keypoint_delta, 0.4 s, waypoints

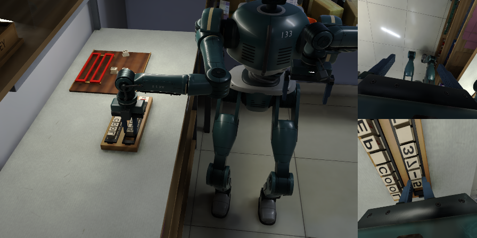R -185 919 1109, -1 100 0, 99 1 -13, 24. L 378 721 1016, 0 100 0, -98 0 19, 110. Base. Camera 1790, -1 62 79, 100 1 0

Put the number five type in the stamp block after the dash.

R500501500488499500512499497 L500500500 B500500500
